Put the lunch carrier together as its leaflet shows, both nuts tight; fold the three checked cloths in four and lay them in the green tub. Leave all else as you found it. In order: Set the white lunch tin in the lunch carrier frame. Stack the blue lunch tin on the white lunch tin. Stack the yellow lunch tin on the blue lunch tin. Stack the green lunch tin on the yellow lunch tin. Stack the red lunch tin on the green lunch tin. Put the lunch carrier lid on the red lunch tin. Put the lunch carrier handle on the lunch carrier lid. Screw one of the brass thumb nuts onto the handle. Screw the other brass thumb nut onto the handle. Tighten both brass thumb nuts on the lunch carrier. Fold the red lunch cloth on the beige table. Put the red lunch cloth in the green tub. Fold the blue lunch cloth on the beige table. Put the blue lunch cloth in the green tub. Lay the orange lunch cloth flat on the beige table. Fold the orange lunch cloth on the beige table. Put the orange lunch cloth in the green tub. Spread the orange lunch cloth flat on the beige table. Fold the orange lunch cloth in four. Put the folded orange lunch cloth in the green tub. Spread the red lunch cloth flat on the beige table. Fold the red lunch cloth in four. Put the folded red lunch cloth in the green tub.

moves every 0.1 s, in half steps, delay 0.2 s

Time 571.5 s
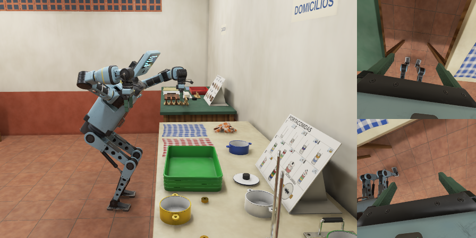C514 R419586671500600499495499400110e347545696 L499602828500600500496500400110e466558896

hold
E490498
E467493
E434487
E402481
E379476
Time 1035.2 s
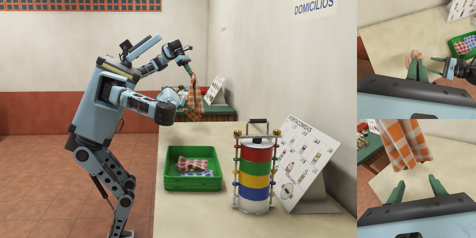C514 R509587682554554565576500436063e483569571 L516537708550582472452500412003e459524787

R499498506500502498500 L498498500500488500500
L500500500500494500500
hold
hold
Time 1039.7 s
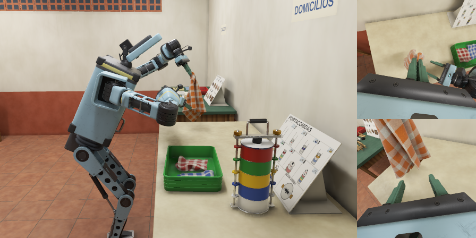C514 R509586683556553563575500434063e484570573 L515538708553582477460500408003e460522786

R505500507500500500497
R512500515
R520500522500500500496
R523502529500500500493
R525502531
R527502531500500500495
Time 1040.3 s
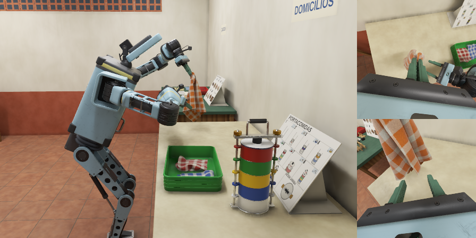C514 R511586686556553563575500434056e486570576 L515538708553582477460500408003e460522786

R525500529
R520500524500500500488
R512500517e507494515
R507500511e505494509
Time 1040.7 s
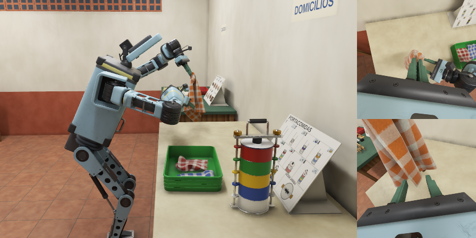C514 R518587694556553563575500434041e489570584 L515538708553582477460500408003e460522786

R504500504
hold
hold
R500500500500500500485
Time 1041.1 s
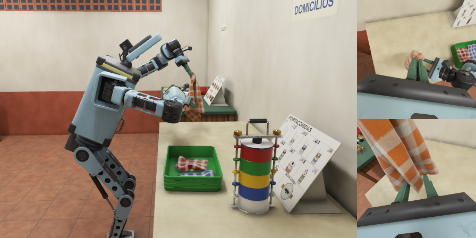C514 R519587696556553563575500434036e489570585 L515538708553582477460500408003e460522786

hold
hold
hold
hold
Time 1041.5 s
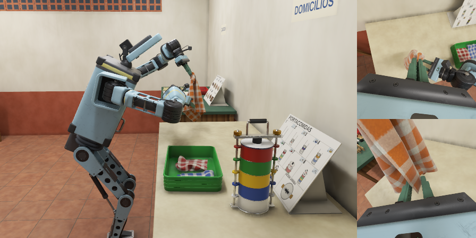C514 R519587696556553563575500434021e489570585 L515537708553582477460500408003e460522786

hold
hold
hold
hold
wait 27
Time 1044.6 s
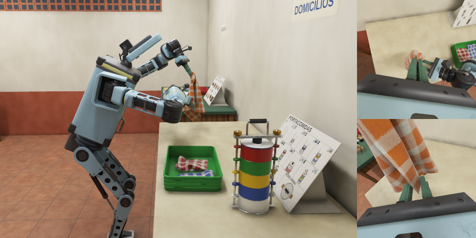C514 R519587696556553563575500434021e489570585 L515538708553582477460500408003e460522786

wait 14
R500500500500500500490
R500500500500500500490
R500500500500500500490
hold
R500500500500500500492
R500500500500500500495
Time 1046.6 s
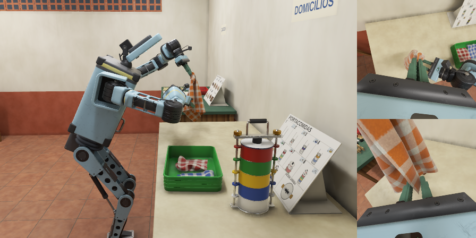C514 R519587696556553563575500434011e489570585 L515538708553582477460500408003e460522786

R500500500500500500495
hold
hold
hold
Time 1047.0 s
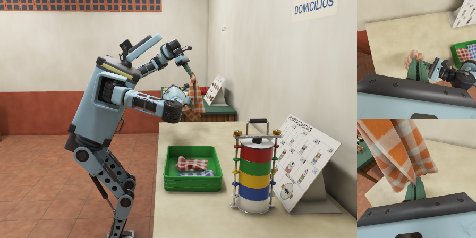C514 R519587696556553563575500434002e489570585 L515538708553582477460500408003e460522786

hold
hold
hold
hold
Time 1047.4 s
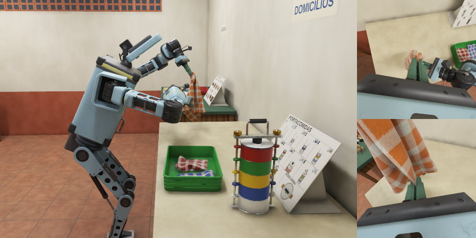C514 R519587696556553563575500434002e489570585 L515538708553582477460500408003e460522786

hold
hold
hold
hold
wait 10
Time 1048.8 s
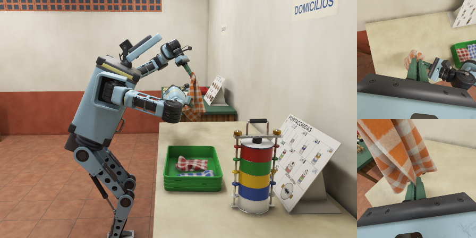C514 R519587696556553563575500434002e489570585 L515538708553582477460500408003e460522786

hold
hold
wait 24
R502498496 L502500500500502500500
R507496493496498502500 L506502499502504500500
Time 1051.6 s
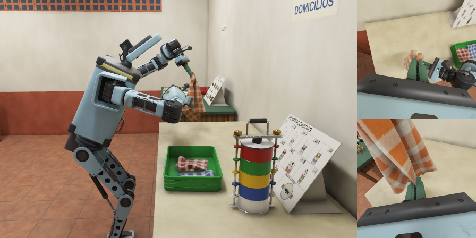C514 R519587696556553563575500434002e489570585 L515538708553582477460500408003e460522786

R511492487492494501500 L512504497504508500500
R516490482490492501500 L517506494506512501500
R520488478488492501500 L521508492506514501500
R523486476486490501500 L523510492508514501500
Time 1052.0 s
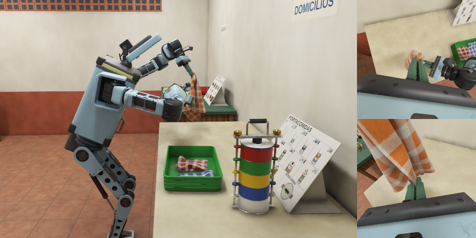C514 R521586694554556563577498436002e489567584 L517538707552582476456502410003e460523785

R525486474484490500500 L523510492508516499500
R523486472484490500500 L523510492508516499500
R523486472484490502500 L523510494508516499500
R525486472484490502500 L525510493508516501500
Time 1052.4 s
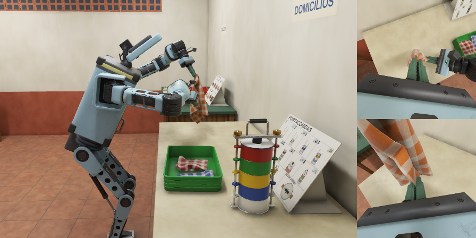C514 R526582688549564559582490443002e489558580 L523540705548584475444507417003e464524782

R525486474484490500500 L525508493508516501500
R525484474484490500500 L523510492508516499500e510500485
R523484472484490500500 L523510494508516499500e507498487
R523484472484490500500 L523508492508516499500
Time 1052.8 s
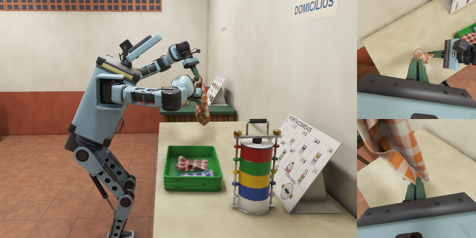C514 R532579682544571555586485451002e489552578 L528543704545586475435512425003e466525778

R525486472484490500500 L525510493508518501500
R525486472484490502500 L525510493508516501500
R525484474484490502500e500474502 L525510493508516499500
R525484474484490500500 L523510494508516499500
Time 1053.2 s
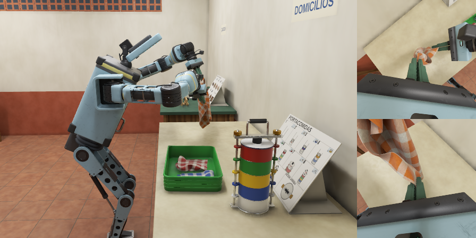C514 R537576675539578549589480460002e489547578 L533545702541588475426516435003e469525774

R523484472484490500500 L523510492508516501500
R523486472484490500500 L525508493508516501500
R525484472484490500500 L525510493508516499500
R525484472484490500500 L523510494508516499500
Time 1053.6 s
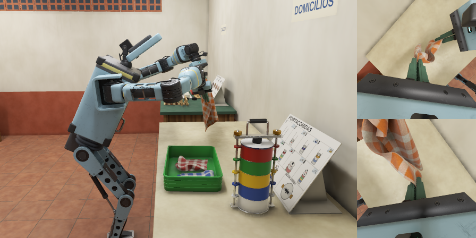C514 R542572670535584542592476470002e489543580 L539547701538589475418519446003e472526769

R525484472484490500500 L523510494508516499500
R525484472484490500500 L525510495508516501500
R525486472484490500500 L525510493508516501500
R525484470484490500500 L523510492508518499500
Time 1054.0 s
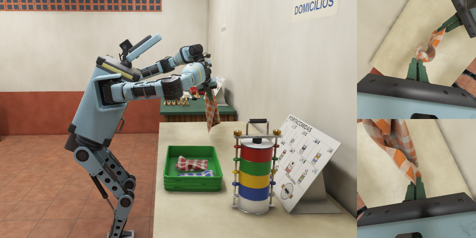C514 R547569664532588535594474479002e490540582 L543549699535590476413522456003e473527765

R525484470484492500500 L523510494510516499500
R525484472484492500500 L525510495510516499500
R525482472484490500500 L525508493508516499500
R525484472484490500500 L523510492508516501500
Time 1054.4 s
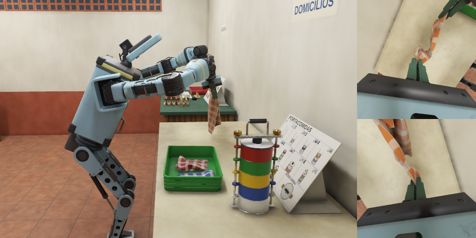C514 R553565657529592525596473490002e491536586 L549551698532592478407525471003e476527756

R525484470484490500500 L523510494508516501500
R525484472484490500500 L525508495508516499500
R523486474486492501500 L523508494508514499500
R518488478488492501500 L519506494506512499500
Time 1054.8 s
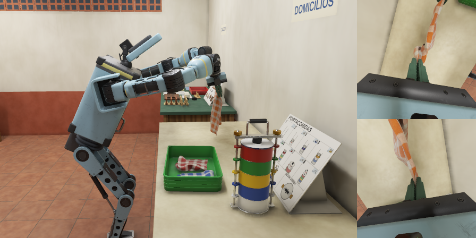C514 R558561651526595516596473501002e491532591 L555553696528594480405526484003e478527748

R514490483490494501500 L512504497504508500500
R509494491 L508502499504506500500
R504498496
Re496490498
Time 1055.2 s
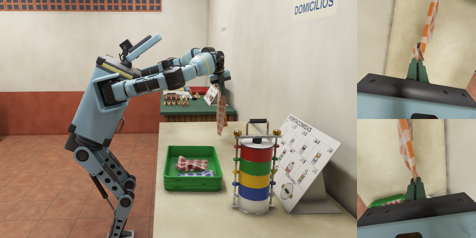C514 R561559648525596511596474507002e492530595 L558554695527594481404526492003e479527741

L500500502
hold
hold
hold
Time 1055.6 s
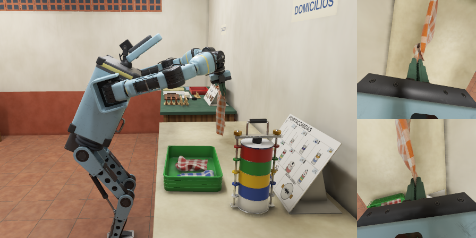C514 R561559647525596511596474507002e491529595 L558554696527594481404526493003e479527741

hold
hold
hold
hold
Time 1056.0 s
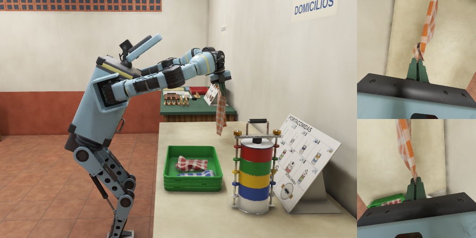C514 R562559647525596511596474507002e491529595 L558554695527594481404526493003e479527741

hold
hold
hold
hold
